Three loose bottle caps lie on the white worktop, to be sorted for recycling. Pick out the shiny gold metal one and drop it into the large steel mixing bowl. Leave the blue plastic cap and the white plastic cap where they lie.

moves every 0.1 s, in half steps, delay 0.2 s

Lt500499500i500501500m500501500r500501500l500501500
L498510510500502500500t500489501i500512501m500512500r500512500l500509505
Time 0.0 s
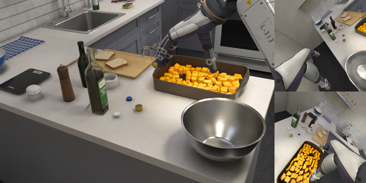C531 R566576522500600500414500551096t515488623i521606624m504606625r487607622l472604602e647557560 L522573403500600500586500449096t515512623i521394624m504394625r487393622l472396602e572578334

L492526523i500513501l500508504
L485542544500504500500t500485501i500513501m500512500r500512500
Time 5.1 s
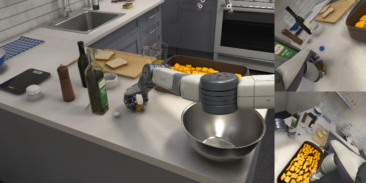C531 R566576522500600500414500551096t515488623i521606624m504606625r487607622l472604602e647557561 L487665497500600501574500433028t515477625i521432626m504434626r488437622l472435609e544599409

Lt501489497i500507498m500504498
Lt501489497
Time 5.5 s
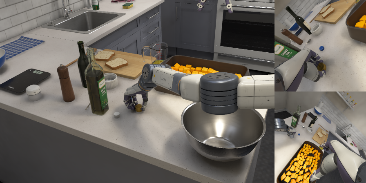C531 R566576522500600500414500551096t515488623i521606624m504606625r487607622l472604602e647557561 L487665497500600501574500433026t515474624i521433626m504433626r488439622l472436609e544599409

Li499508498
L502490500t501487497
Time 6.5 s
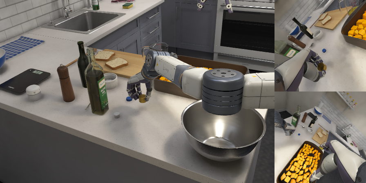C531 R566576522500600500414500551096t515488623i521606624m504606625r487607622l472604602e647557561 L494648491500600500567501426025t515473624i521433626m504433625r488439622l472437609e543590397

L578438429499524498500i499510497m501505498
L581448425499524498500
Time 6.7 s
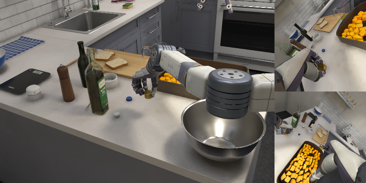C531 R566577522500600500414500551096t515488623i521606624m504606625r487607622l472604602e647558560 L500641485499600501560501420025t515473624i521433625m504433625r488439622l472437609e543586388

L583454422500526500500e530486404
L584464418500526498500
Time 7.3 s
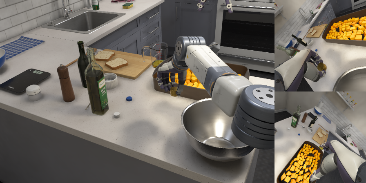C531 R566576522500600500414500551096t515488623i521606624m504606625r487607622l472604602e647557560 L524627462499600500539501408025t515473624i521433625m504434625r488439622l472437609e552583359

L586524419499526498500
L581544423499524498500
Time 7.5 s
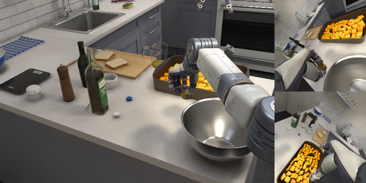C531 R566576522500600500414500551096t515488623i521606624m504606625r487607622l472604602e647557560 L532626454499600500531501405025t515473624i521433625m504434625r488439622l472437609e557585351

L575564430499524498500
L562580441500524498500
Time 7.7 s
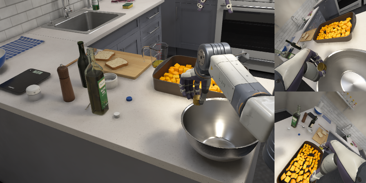C531 R566576522500600500414500551096t515488623i521606624m504606625r487607622l472604602e647557560 L541628446499600500523500403025t515473624i521433625m504434625r488439622l472437609e562587342

L551598453500526500500
L535602466500524500500
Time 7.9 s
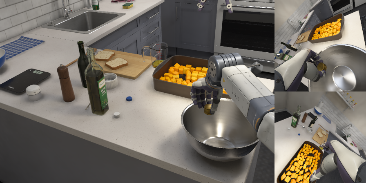C531 R566576522500600500414500551096t515488623i521606624m504606625r487607622l472604602e647557560 L548633439499600500515500401025t515473624i521433625m504434625r488439622l472437609e569590335

L522598479498520500500
L511582490499514498500
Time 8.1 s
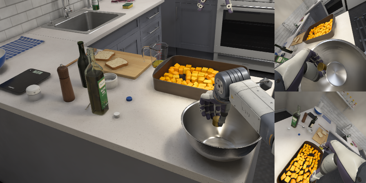C531 R566576522500600500414500551096t515488623i521606624m504606625r487607622l472604602e647557560 L554642434499600500506500400025t515473624i521433625m504434625r488439622l472437609e574593331

L505564497
L500540498500502500500
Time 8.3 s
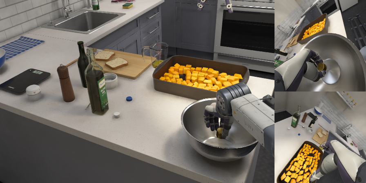C531 R566576522500600500414500551096t515488623i521606624m504606625r487607622l472604602e647557560 L556652432499600500499500400025t515473624i521433625m504434625r488439622l472437609e575594329

L500518498
hold
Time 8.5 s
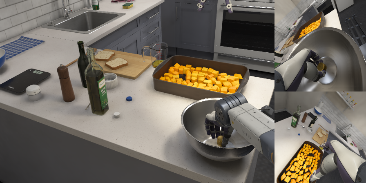C531 R566576522500600500414500551096t515488623i521606624m504606625r487607622l472604602e647557560 L557659431500600499495499400025t515473624i521433625m504434625r488439622l472437609e575595330

hold
hold
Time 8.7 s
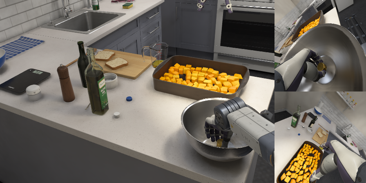C531 R566576522500600500414500551096t515488623i521606624m504606625r487607622l472604602e647557560 L557662431500600500495500400025t515473624i521433625m504434625r488439622l472437609e574596330

Lt501488497i500508498m500504499
Lt500496499i500503499m500501499
Lt500501500i500499500m500499500r500499500l500499500
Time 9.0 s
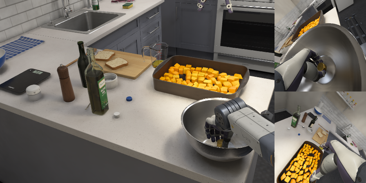C531 R566576522500600500414500551096t515488623i521606624m504606625r487607622l472604602e647557560 L557662431500600500495500400025t515473624i521433625m504434625r488439622l472437609e574596330

Lt500503500i500497500m500497500r500496500l500496500
Lt500504500i500495500m500495500r500495500l500495500
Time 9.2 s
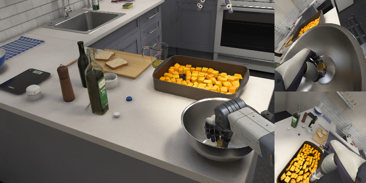C531 R566576522500600500414500551096t515488623i521606624m504606625r487607622l472604602e647557560 L557662431500600500495500400026t515474624i521433625m504433625r488439622l472437609e574596330

hold
Lr500491500l500492500
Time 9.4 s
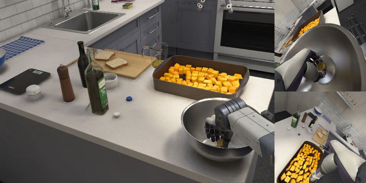C531 R566576522500600500414500551096t515488623i521606624m504606625r487607622l472604602e647557560 L557662431500600500495500400030t515476624i521431625m504431625r488436622l472434609e574596330

Lr500493500
L500496500t500506500i500495500m500495500r500490500l500490500
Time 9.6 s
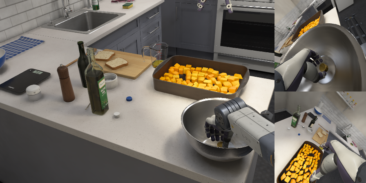C531 R566576522500600500414500551096t515488623i521606624m504606625r487607622l472604602e647557560 L557662431500600500495500400035t515478624i521428625m504428625r488434622l472432609e574596330

L500480500t500514500i500486500m500486500r500486500l500484500
L500460500r500487500
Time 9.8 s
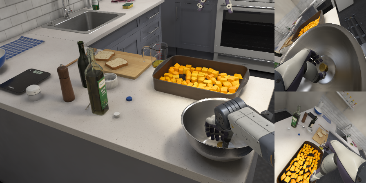C531 R566576522500600500414500551096t515488623i521606624m504606625r487607622l472604602e647557560 L557662431500600500495500400036t515478624i521428625m504428625r488428622l472426609e574596330

L500438500t500509500r500491500
L498422500
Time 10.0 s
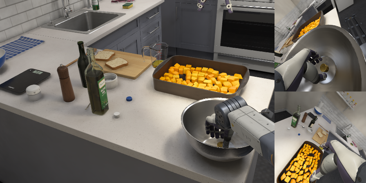C531 R566576522500600500414500551096t515488623i521606624m504606625r487607622l472604602e647557560 L557659431500600500495500400052t515487624i521419626m504419625r488419622l472415610e575595330

L500410500
L500404500
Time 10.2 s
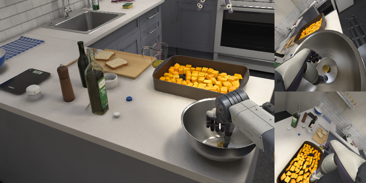C531 R566576522500600500414500551096t515488623i521606624m504606625r487607622l472604602e647557560 L557653431500600500495500400062t515492624i521414625m504414625r488414622l472411609e576595329

L500402502
L498404500
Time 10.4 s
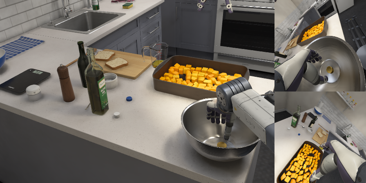C531 R566576522500600500414500551096t515488623i521606624m504606625r487607622l472604602e647557560 L557644431499600500495500400064t515493624i521414625m504414625r488414622l472411609e576594329

L500406500e492482508
L500412500e491480510
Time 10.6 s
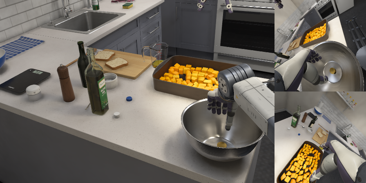C531 R566576522500600500414500551096t515488623i521606624m504606625r487607622l472604602e647557560 L557634431499600500495500400064t515493624i521414625m504414625r488414622l472411609e576593329

L500426502e491480510
L500444500
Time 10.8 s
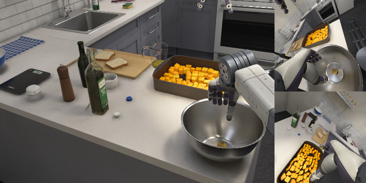C531 R566576522500600500414500551096t515488623i521606624m504606625r487607622l472604602e647557560 L557625431500600500495500400064t515493624i521414625m504414625r488414622l472411609e575591329

L500468500
hold
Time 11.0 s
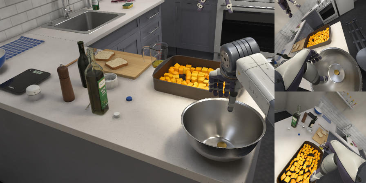C531 R566576522500600500414500551096t515488623i521606624m504606625r487607622l472604602e647557561 L557618431499600500495500400064t515493624i521414625m504414625r488414622l472411609e574589330

hold
hold
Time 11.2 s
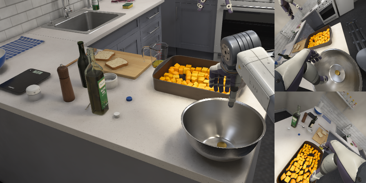C531 R566576522500600500414500551096t515488623i521606624m504606625r487607622l472604602e647557560 L557615431500600500495500400064t515493624i521414625m504414625r488414622l472411609e574588331

hold
hold
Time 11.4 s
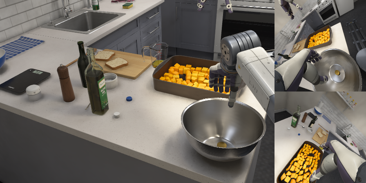C531 R566576522500600500414500551096t515488623i521606624m504606625r487607622l472604602e647557560 L557615431500600500495500400064t515493624i521414625m504414625r488414622l472411609e574588331

hold
hold
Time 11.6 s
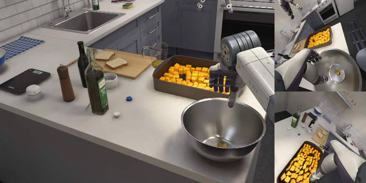C531 R566576522500600500414500551096t515488623i521606624m504606625r487607622l472604602e647557560 L557615431500600500495500400064t515493624i521414625m504414625r488414622l472411609e574588331

hold
hold
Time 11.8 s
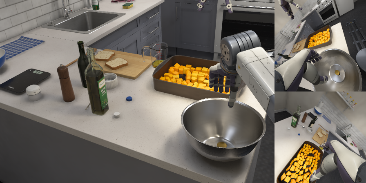C531 R566576522500600500414500551096t515488623i521606624m504606625r487607622l472604602e647557560 L557615431500600500495500400064t515493624i521414625m504414625r488414622l472411609e574588331

hold
hold
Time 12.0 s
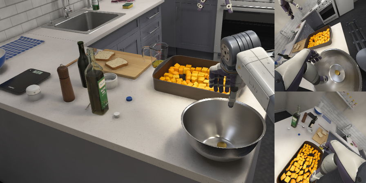C531 R566576522500600500414500551096t515488623i521606624m504606625r487607622l472604602e647557560 L557615431500600500495500400064t515493624i521414625m504414625r488414622l472411609e574588331

done
